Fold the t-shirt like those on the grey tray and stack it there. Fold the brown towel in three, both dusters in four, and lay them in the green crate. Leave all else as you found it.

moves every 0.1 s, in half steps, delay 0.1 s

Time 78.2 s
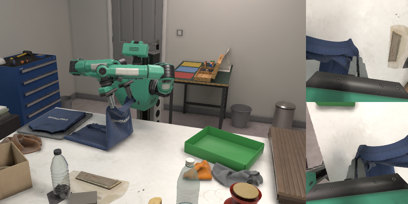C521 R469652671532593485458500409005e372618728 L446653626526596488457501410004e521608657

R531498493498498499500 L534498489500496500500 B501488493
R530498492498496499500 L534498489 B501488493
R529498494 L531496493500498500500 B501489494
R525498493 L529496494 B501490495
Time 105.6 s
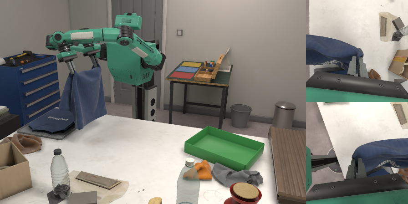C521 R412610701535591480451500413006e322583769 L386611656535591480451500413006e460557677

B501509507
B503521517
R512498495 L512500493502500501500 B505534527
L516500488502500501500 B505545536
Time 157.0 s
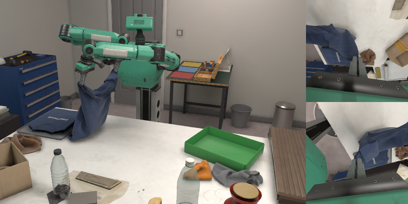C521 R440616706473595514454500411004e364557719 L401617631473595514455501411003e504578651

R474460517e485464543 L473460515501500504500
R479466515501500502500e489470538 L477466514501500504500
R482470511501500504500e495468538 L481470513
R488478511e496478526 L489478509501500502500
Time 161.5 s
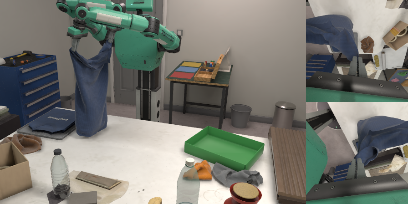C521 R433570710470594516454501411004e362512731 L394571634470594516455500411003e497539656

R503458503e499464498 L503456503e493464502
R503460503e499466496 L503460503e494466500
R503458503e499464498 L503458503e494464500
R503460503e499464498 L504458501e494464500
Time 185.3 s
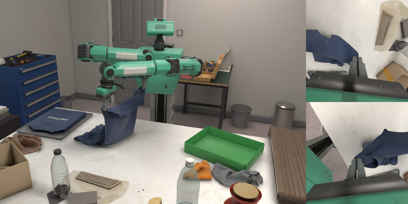C521 R491647687490599506453501412004e405583671 L443648595490599505454500411003e529595639

R546544478497498497500 L548542479499500498500
R546544478 L549542477499500498500
R546544478499500498500 L547544476497500497500
R547544476497500495500 L546544478
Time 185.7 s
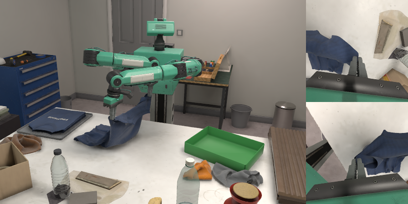C521 R501657682492600505454501411004e414589664 L453659589492600503453499412003e538599634

R547544476 L549542477499500498500
R546544478497500497500e539524480 L549542477499498498500
R547544476497500495500 L547542476499500498500
R547542476497500495500 L547542476497500495500
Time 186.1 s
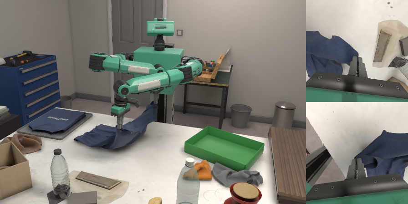C521 R510666677495600504454501411004e423595660 L462667584494600503454500411003e545603631

R545542476497500495500 L545542476497500495500
R545542476495500494500 L545540476497500495500
R545542476495500494500 L547542476495500494500
R546540478497500495500 L547542476495500494500
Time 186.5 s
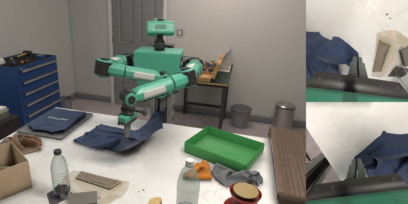C521 R520676671498600501454500411004e432602657 L472677579498600501453500411003e551607629

R546540478497500495500 L545538476
R542538477497500495500 L542536477497498495500
R538534478497500495500 L540534479497500495500
R532528483497500495500 L533528481497500497500
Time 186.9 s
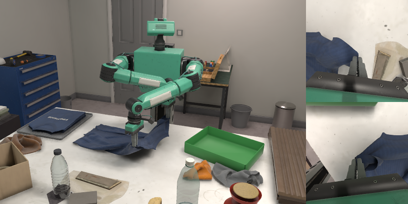C521 R530685666501600500454501411004e439609655 L482686573501600499454500411003e554611628

R529524486497500495500 L529524486497500497500
R522518490 L522518490
R514512494499500498500 L514510494499500498500
R507506498 L507504498
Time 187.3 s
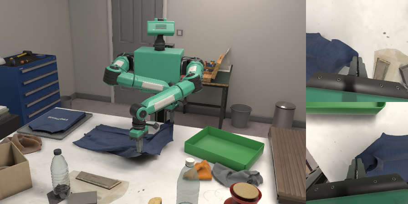C521 R535689663504600499454501411004e443612654 L487691570503600498454500411003e556614628

hold
hold
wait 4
R501498502
L501498504
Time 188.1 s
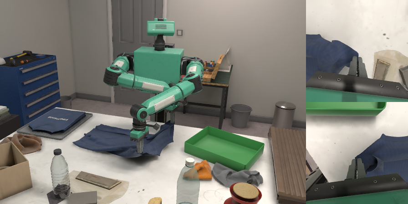C521 R535690662504600499454501411004e443613654 L487691570504600498454500411003e556614628

hold
hold
hold
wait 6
R504508499 L504506499
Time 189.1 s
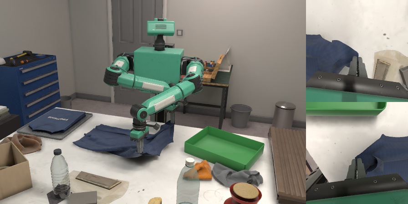C521 R536690663504600499454501411004e443613654 L487691570503600498454500411003e557614628

R509518497 L509516497
R514528494 L514528494
R517534491 L517534491
R517540491 L519540491
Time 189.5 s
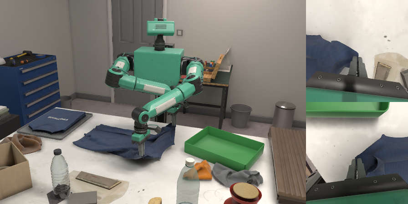C521 R539696661504600499454501411004e447617654 L490697568503600498454500411003e557618628

R517540493 L517540491
R515542492 L517540493
R514542494 L514540494499500502500
R514540494499500502500 L514540494
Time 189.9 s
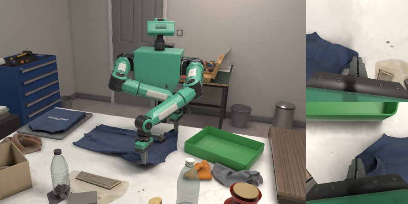C521 R542705659504600499454501411004e451623654 L494707566503600498454500411003e558624628

R512540495501500504500 L512540493501500502500
R510536495 L510538495501500502500
R507532496501500502500 L509532498501500502500
R504524499 L506522502499500502500
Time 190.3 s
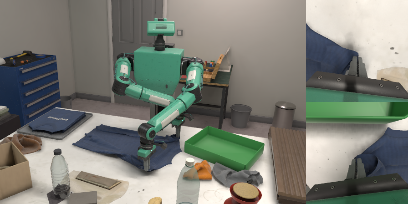C521 R545714657501600500454501411004e456628655 L496715564501600500453500412003e557630629

R504516501500500500510 L502514499499500502510
R505508506 L499506498
R503502511500500500513 L493500494500500500518
R504498514 L492496491
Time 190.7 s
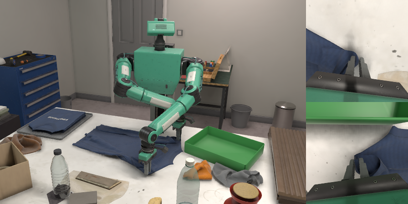C521 R546717658501600500454501411026e458630656 L496718563500600500453500411026e554632630

R504496514500500500513e506496500 L494498492500500500513
R504498514e506496500 L494498492
R504496514 L494494492
R503482511 L495482496
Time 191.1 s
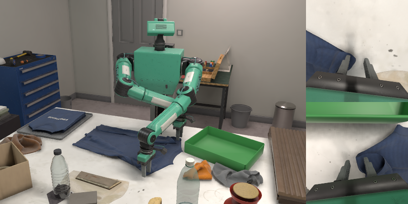C521 R547716660501600501454501411039e459629655 L495717560500600500453500411039e548634632

R502466507498500499503 L498466501498500499503
R501452504 L499450502
R499442502 L501438504500500500500
R493438502 L497436510
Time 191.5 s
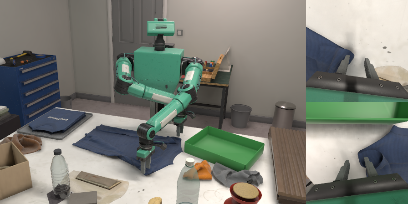C521 R548707661501600500454500411042e458624655 L495708559500600499453499411042e552628630

R487438500 L494436513
R479438500 L487436521e514458496
R471440498500500500497 L487438529500500500497e516456494
R465442500502500501497 L483440535e512460495
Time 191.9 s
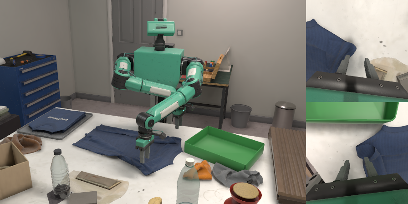C521 R543693661501600500454500411040e453615654 L493694563500600499453499412039e557617628

R459446498 L482446539
R463456497500500500500 L483456535
R471470498 L486468527
R485484500 L493484517
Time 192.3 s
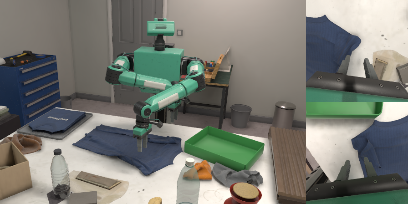C521 R536684660501600500454501411039e444610654 L489685570500600499454499411039e561610627

hold
hold
hold
R489498503500496500500 L501500504
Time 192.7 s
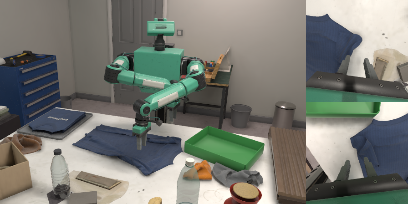C521 R535684659501600500454501411039e444609654 L489685570500600499454499411039e561610627

R475498501500492500500 L503500505500502500500
R461498499500488500500 L505504506500506500500
R450500500500484500500 L505506506500508500500
R438500498500480500500 L506508508500508500500
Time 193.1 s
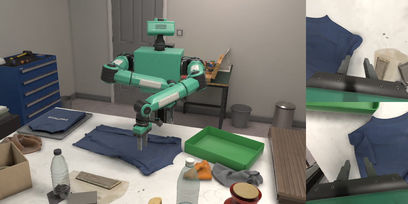C521 R527684659501600500462501407039e436609655 L490686571500600500450500413039e562610627

R430500498500478500500 L510508509500508500500
R421498497500476500500 L512510510500510500500
R415498497500472500500 L512510510498512499500
R409500496500470500500 L512512510498512499500
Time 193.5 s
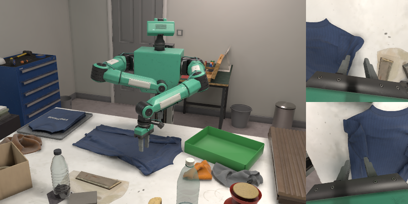C521 R510684658501600500480500402039e419608659 L492689572500600499444499417039e566611627

R407500495500472500500e412492536 L512512510500512500500
R407500497500472500500e417490540 L512514510500512500500
R409500498500470500500 L514512510500512500500
R411502496500470500500 L514512510500512500500
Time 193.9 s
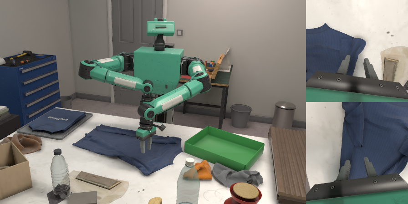C521 R490684656501600500503500400039e400606668 L495692574500600499436499423039e569612627

R409502496500470500500 L514514510500512500500
R407500495499472502500 L514512510500512500500
R409500496499474502500 L514512510500512500500
R407502495500474500500 L514514510500512500500
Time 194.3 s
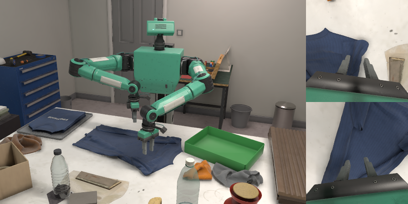C521 R469685655501600500524500403039e383606681 L498695576500600499429499429039e572613627

R406504495500476500500e436498568 L514514508500512500500
R406506493500478500500e442498568 L512512508500512500500
R406508493500476500497e446504569 L514512510500512500500
R404510492500476500497e453506567 L514512510500512500500
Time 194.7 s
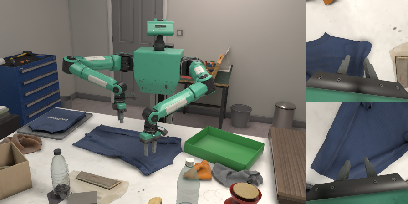C521 R448686653502600500542499409036e369606698 L500699578500600499423499436039e576615627

R404512494499476502500e460508563 L514512508500512500500
R406514493499476502500e465512561 L514512508500512500500
R408516493500478500500e470510558 L516514509500512500500
R408518493500478500500e473506555 L516514509500512500500
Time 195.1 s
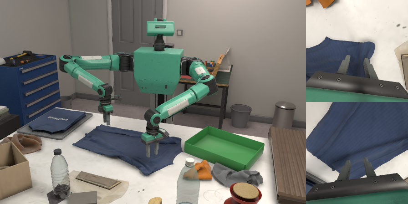C521 R426690651501600500557499418036e360608713 L503702579500600499417500444039e579616627

R412518494499476502500 L514512510500512500500
R417522498499476502500 L514514510500512500500
R423524500500478500500 L514514508500510500500
R431524500500478500500 L515510507500510500500
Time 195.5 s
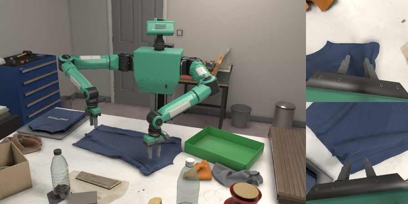C521 R407695650501600500571499430036e356611723 L506705581500600500413500451039e581617627

R439524501500480500500 L512510508500512500500
R448526501499484502500 L512510508500510500500
R455530503498488501500 L512508508500508500500
R466534502498490499500 L511508505500508500500
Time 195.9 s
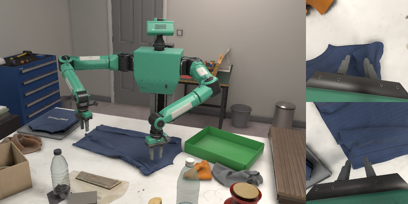C521 R394702650501600500580499439036e354613729 L508708582500600500409500458039e583618627

R474536503500492500500 L509506505500506500500
R480530502499494502500e500504492 L507504504500504500500
R489520503499496502500 L505502504
R495508503 L503500503500502500500
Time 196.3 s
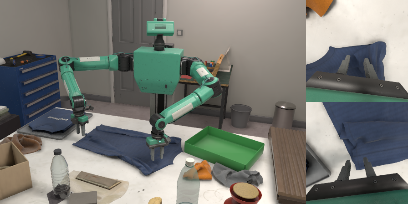C521 R389709650501600500583499444036e354615729 L509709583500600500408500461039e584619627

hold
L501498502
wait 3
R504498501 L504500501
R506496500 L506500502
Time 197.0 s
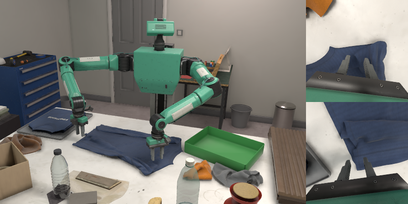C521 R389709650501600500583500444036e354615729 L509709583500600500407500462039e584619627

hold
hold
hold
R502508501 L499508502
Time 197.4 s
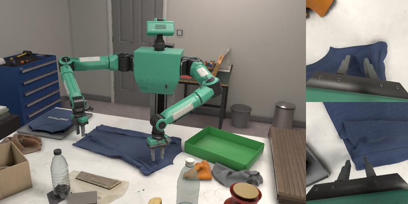C521 R390709650501600500583500444036e354615728 L510709583500600500407500462039e585619627

R502520499 L498520501
R504528499 L495528503
R502530499 L496530501
R502530499 L499532502
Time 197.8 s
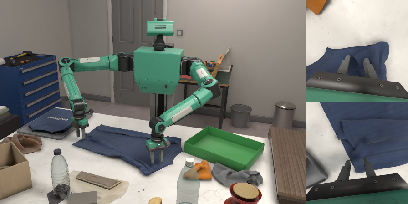C521 R390715650501600500583500444036e355617726 L509715583501600500407500462039e582623627

R502526501 L501528502
R502518501 L501520502
R501512502 L503514503
R501506502 L502506501
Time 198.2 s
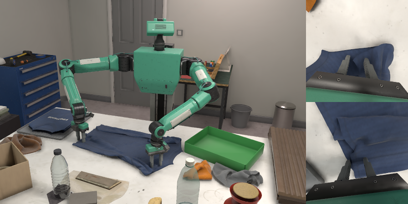C521 R390720649501600500583500444036e355619724 L509721583501600500407500462039e581626628

L502500501
L501498502500500500497
R504496501 L501498502500500500496
L502498501499500502490
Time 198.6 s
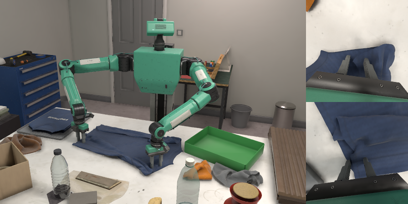C521 R390720650501600500583499444036e355619724 L508721583501600500407500462035e581626628

L502498501499500502503
hold
hold
hold
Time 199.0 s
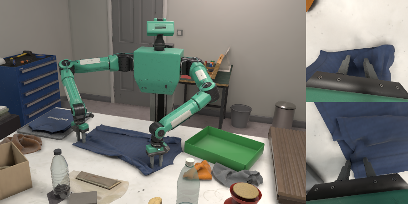C521 R390720649501600500583499444036e355619724 L508721583500600500407500462038e581626628

R504498501500500500495 L499498502500500500494
R506496500500500500490 L498498499500500500490
R507496498 L498500499500500500495
R507498498500500500494 L498500499500500500493
R507498498 L498498499
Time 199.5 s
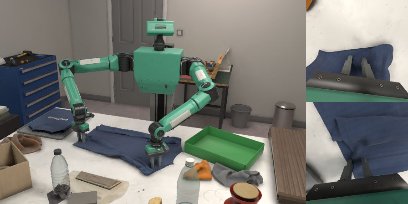C521 R391720649501600500583499444020e356619723 L508721583500600500407500462021e580627628

R507498498500500500495 L498498499498500499495
L496498499
R506498500500500500495 L496498499500500500494
R507498498 L498498499
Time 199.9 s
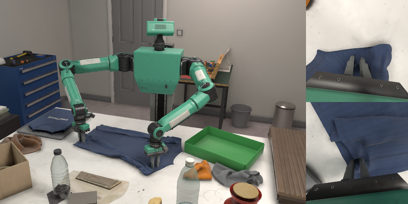C521 R392720648501600500582499443010e356620722 L506721582500600499407500462010e579627628

R507498498500500500497 L498498501500500500497
R507496498 L496498501
R507496498499500502495 L496498499500500500495
R507498498 L496498499
